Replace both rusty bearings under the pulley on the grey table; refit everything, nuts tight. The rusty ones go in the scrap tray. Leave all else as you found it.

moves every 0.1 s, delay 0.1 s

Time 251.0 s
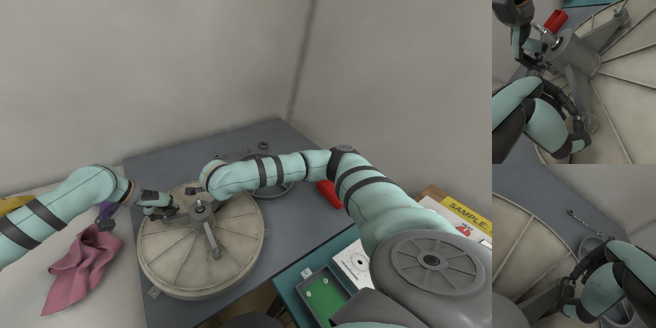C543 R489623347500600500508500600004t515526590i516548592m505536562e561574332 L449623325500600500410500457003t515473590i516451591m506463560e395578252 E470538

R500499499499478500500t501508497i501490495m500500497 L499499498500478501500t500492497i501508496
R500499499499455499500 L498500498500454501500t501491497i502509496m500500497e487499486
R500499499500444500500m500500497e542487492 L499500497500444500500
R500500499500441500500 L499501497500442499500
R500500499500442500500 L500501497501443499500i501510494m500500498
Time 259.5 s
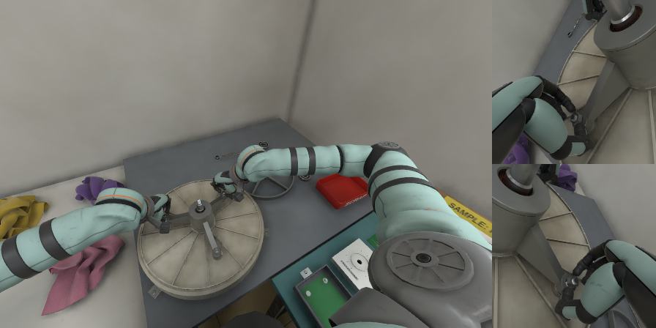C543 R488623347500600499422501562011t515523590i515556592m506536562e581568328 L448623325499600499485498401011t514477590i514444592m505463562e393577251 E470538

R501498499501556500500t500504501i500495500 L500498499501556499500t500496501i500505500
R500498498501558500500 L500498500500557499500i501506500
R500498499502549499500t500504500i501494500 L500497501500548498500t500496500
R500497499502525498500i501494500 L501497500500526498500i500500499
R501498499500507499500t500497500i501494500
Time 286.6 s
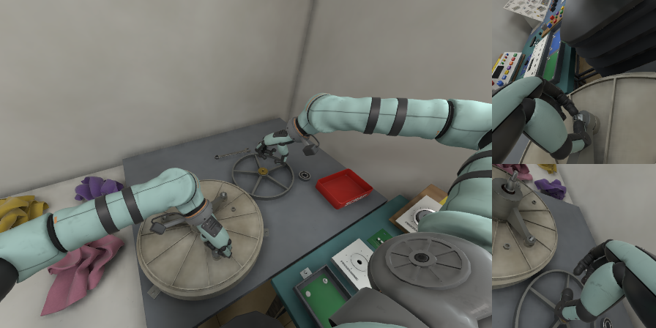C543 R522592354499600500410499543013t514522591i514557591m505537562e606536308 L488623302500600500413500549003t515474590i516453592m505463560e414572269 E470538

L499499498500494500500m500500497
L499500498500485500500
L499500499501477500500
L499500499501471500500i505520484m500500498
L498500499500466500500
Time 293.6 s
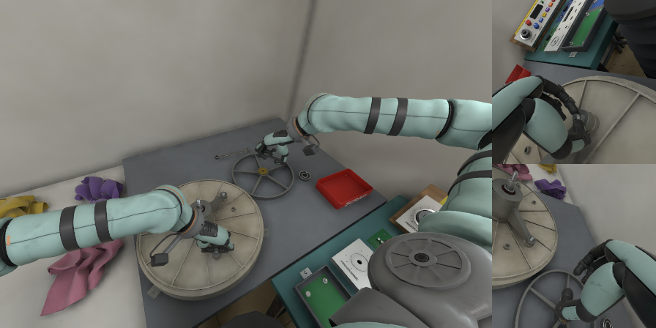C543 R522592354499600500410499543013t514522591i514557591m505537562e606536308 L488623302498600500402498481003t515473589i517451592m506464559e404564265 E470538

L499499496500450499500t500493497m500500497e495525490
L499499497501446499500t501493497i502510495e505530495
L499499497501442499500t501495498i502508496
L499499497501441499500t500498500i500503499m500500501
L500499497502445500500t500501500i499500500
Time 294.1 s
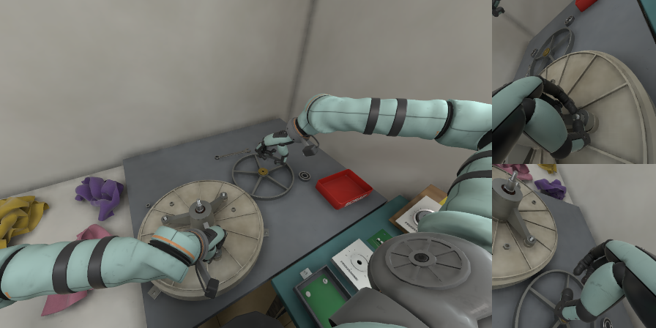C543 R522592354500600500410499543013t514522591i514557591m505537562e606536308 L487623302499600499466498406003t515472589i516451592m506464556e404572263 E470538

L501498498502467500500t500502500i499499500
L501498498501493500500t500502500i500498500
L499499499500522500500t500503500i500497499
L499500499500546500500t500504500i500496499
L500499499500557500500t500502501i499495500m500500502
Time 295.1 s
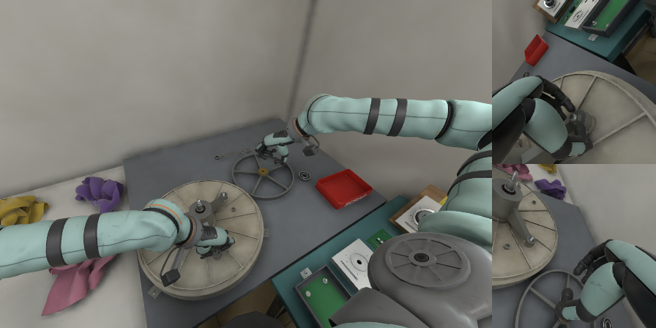C543 R522592354499600500410499543013t514522591i514557591m505537562e606536309 L487624302498600500405498469011t514477591i514444592m506464561e402564263 E470538

L502497498500556499500t500495500i500505500
L502498498500557499500
L502498498500543499500i501505500
L501497498500520499500t500501500i501505500
Lt500503500i501505500
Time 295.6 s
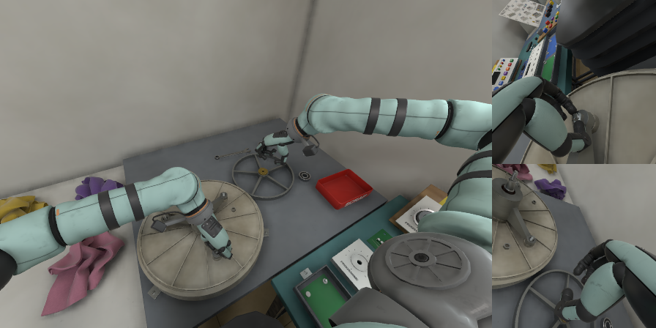C543 R522592354499600500410499543013t514522591i514557591m505537562e606536308 L488623302501600500417501556005t515474591i515449592m506464562e415568270 E470538

L499499498500500501500i501506500
Lt500498498i500502498
L499499499500484501500t500495498i500504497m500500498
L498500500500460501500t501494497i501505496m500500497
L497499500501446500500t501494498
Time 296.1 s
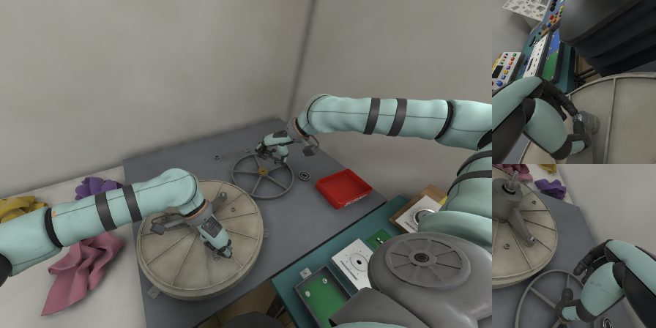C543 R522592354499600500410499543013t514522591i514557591m505537562e606536308 L488623302499600500409500541004t514474590i515452592m506464561e414568270 E470538

L497499499501444500500t501494498i502507496m500500497
L497499498500447500500t501493497i502509495m500500497e482479493
L499499497500451499500i501509495e489501492
L499499496500452499500m500500497e495523491
L499499497501448499500e505529496
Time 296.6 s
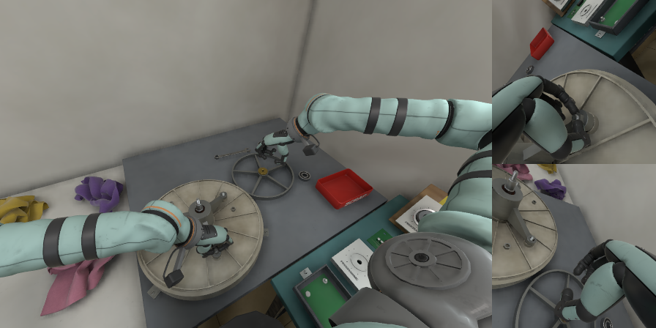C543 R522592354499600500410499543013t514522591i514557591m505537562e606536308 L487623302499600499416498445003t515473589i516451592m506464557e401562264 E470538

L499499498502443500500t501495498i501507496
L499499497501441500500t500498500i501503499m500500501
L499498497501445500500t500501500i501500500
L500498498502466500500t500502500i501499500
L501498498502493500500t499503500i500498500m500500501
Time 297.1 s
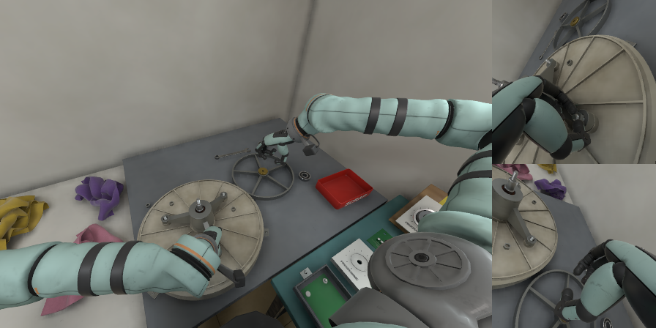C543 R522592354499600500410499543013t514522591i514557591m505537562e606536308 L487623302500600499502499400004t515473589i516450592m506464556e411574267 E470538

L500499499500523500500t500503500i500497500
L499499499499546500500t500504500i500496500
L500499499500556500500t500501500i499495499m500500501
L501499499501559500500m500500502
L501498499500556499500t500499501m500500503e490465502
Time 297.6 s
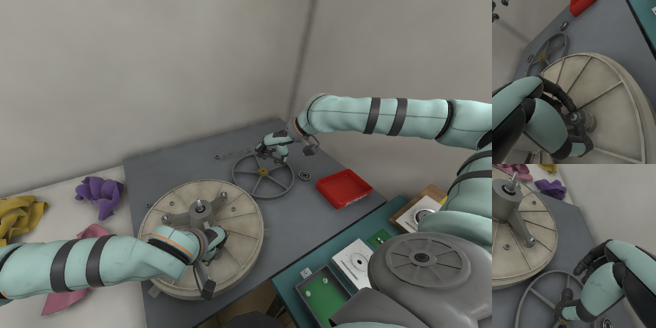C543 R522592354500600500410499543013t514522591i514557591m505537562e607536309 L487624301498600499440498420010t514477589i516445591m506464557e404571263 E470538

L501497501500551498500
L501497502500550499500e507494507
L501497501500553499500m500500502
L501498499500556498500t500495500i500504500m500500503
L501498497500558498500
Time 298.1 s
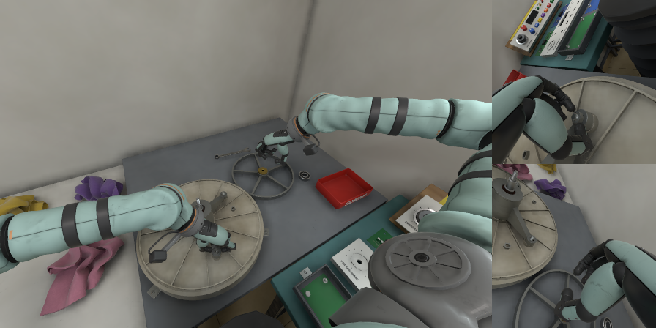C543 R522592354499600500410499543013t514522591i514557591m505537562e606535308 L487623302499600500400499508010t514477590i515444591m506464561e405564266 E470538

L502497497500545499500i500504500
L502497498500521500500i500504500
Lt500503500i500504501
Li501504501
L499500498500487501500i501505500
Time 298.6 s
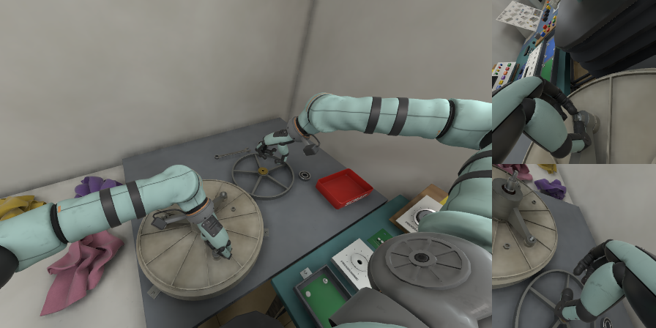C543 R522592354499600500410499543013t514522591i514557591m505537562e606535308 L488623301501600500418501557005t514475591i515450592m506464563e416567271 E470538

L498500500500463501500t500499499i500502499
L498499500501448500500t501495498i501504497m500500498
L497499500501445500500t501491496i501507495m500500497
L497499499500447500500t501491497i501508495
L498498497500451499500i502510495m500500497e489489494
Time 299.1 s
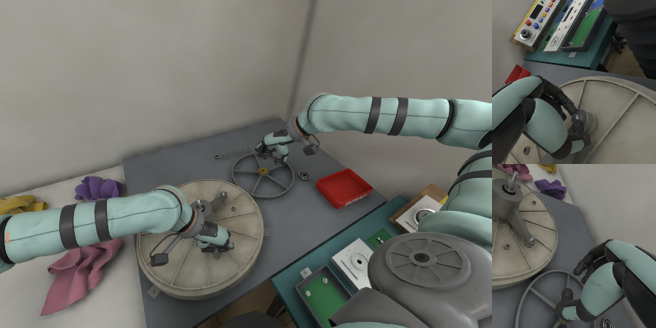C543 R522592354499600500410499543013t514522591i514557591m505537562e606536308 L488623302498600500402498482003t515473589i515452591m506464561e404563266 E470538

L499498497501453499500m500500497e493517491
L499498498501449499500
L499498498501443499500t502494497i499509495m500500498
L499498497501441500500t501497499i498504498m499500500
L499498498502443500500t501500500i500499500m500500501
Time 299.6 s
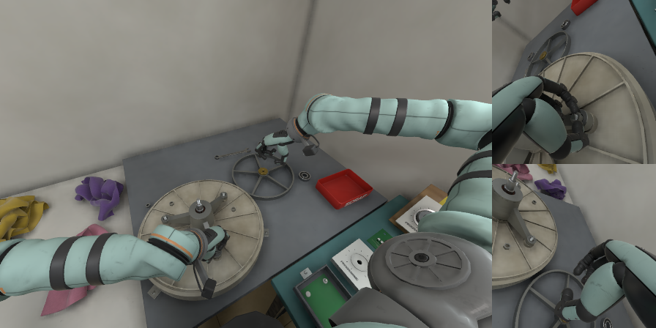C543 R522592354500600500410499543013t514522591i514557591m505537562e606536308 L487624302500600498462498408002t513473590i518452591m506464557e404569264 E470538

L500497498502462500500t500501500i500499500
Lt500502500i500498500
L500499499501517501500t500503500i500498499
L500499499500543500500t500505500i501495500m500500501
L500498499500555500500i499494500m500500502
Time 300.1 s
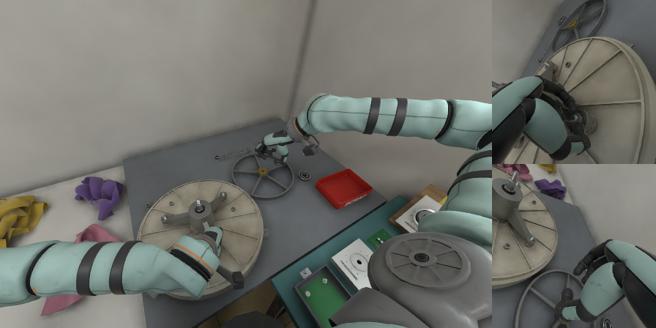C543 R522592354499600500410499543013t514522591i514557591m505537562e606536309 L487624302499600499484499401007t513476590i518449591m506464558e411573267 E470538

L500498499500559500500t501501500m500500503
L501498499500556499500t501499500i497498500m500500503e488466500
L501498500500550498500
L500497502500548499500i498500500e505487506
L501497501500551499500
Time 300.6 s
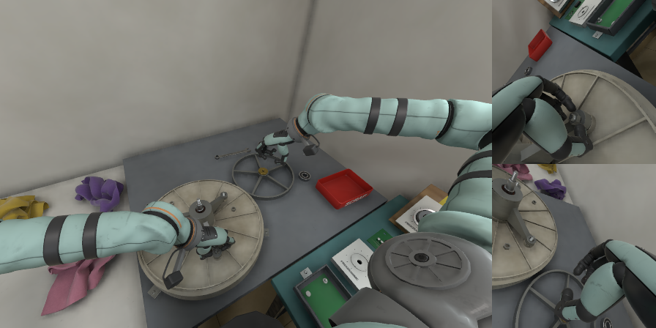C543 R522592354499600500410499543013t514522591i514557591m505537562e606536308 L487624302498600500407498463011t514478590i515444592m506464562e402560265 E470538

L502498499500555498500t501497500i500504500
L502498497500557498500t501495500i501505500
L501497497500550499500i500505500
L501497498500529499500i500505500
Lt499503500i500503500
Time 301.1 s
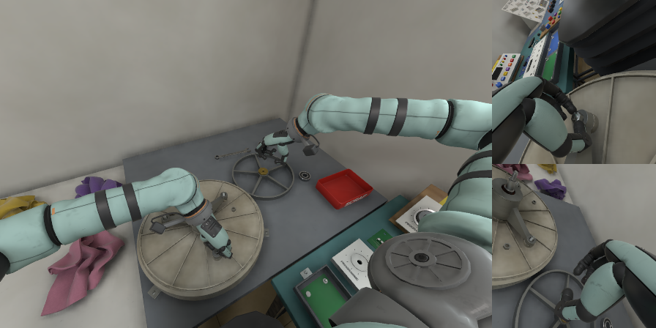C543 R522592354500600500410499543013t514522591i514557591m505537562e606536308 L488623302501600500416500554005t515474590i515449592m506464562e414567270 E470538

Lt499500499i500502498
L499499498500493501500t500495498i501505497m500500498
L499499499500470501500t501492496i502507495m500500497
L498499500500451501500t501495498i501505497
L497499499501447500500m500500497
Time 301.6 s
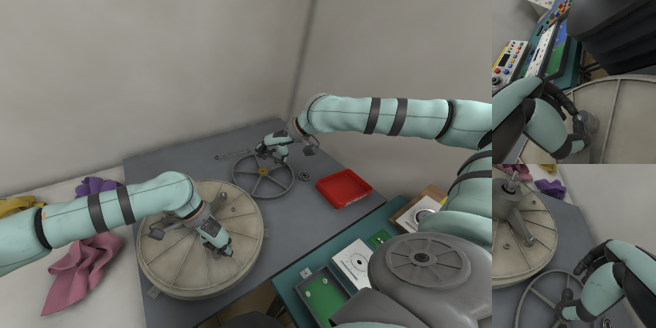C543 R522592354499600500410499543013t514522591i514557591m505537562e606536308 L488623302499600500404499529004t515474590i516451591m506464560e411566269 E470538

L498499499501448500500i501506497
L498499497500451499500t500494498i501507497m500500497e488480495
L499499496500455499500e491515491
L499499497500453499500m500500497e496538490
L499499498501447499500t502492497i502510496
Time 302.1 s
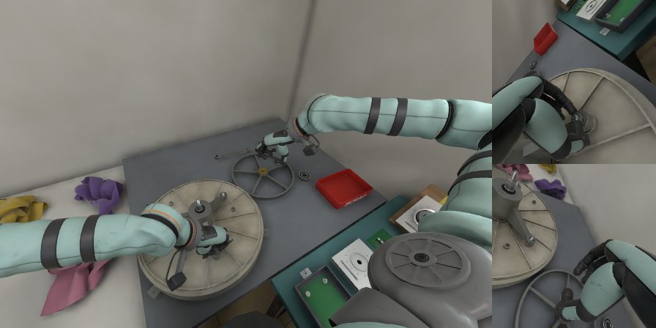C543 R522592354499600500410499543013t514522591i514557591m505537562e606536308 L487623302499600499420498440003t514473589i515450591m506464556e401561264 E470538

L499499498501442500500t501495498i501506497m500500499
L500498497501441500500t500499500i500501499m500500501
L500498498502450500500t499502500i499498500
L500498499502473501500
Lt500503500i500498500m500500501
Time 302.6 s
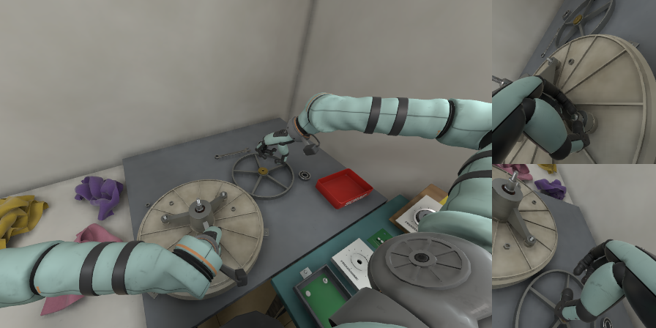C543 R522592354499600500410499543013t514522591i514557591m505537562e606535308 L487623301500600500504500400005t513474589i515449591m506464555e412573267 E470538

Lt500503501i500497500
Lt500504501
L500498499500509500500t500501500
L501499499500532500500i499498500
L500499499500551500500t501499500m500500503
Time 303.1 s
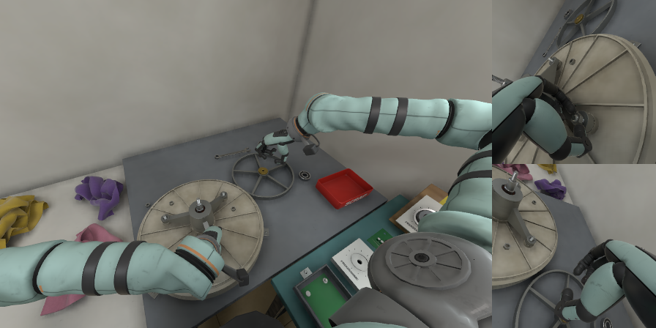C543 R522592354499600500410499543013t514522591i514557591m505537562e606536308 L487623302499600499494499400010t513477590i515446591m506464556e413573268 E470538

L499499499500558499500i500498500m500500504
L500499499500558499500i500499500m500500505
L501498499500554499500e494464504
L501497501500549499500e503473508
L501497502500550499500e509502506
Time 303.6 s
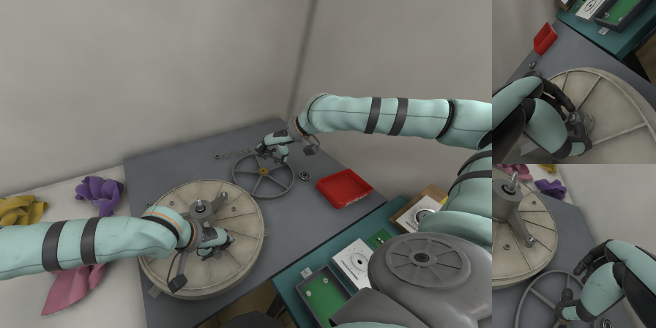C543 R523592354499600500410499543013t514522591i514557591m505537562e607536308 L487623302498600500410498456010t514477590i515444591m506464561e402562264 E470538

L501498499499554499500t500499500i500502500m499500501
L501498497499557499500t501495500i501505500
L502498497500556498500
L502497498500538499500i500505500
L501498498500515500500t500503500i500505500
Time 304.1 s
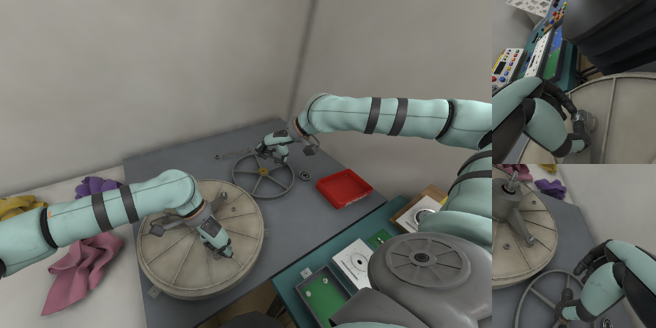C543 R522592354500600500410499543013t514522591i514557591m505537562e606536308 L488623302501600500414501551005t515473590i515448592m505464562e413567269 E470538

Li500503500
L499499498500499501500t499498498i500502498
L498499499500480501500t500494497i501505496m501500498
L498499500501456501500t501491496i502507495m501500497
L498499500501446500500
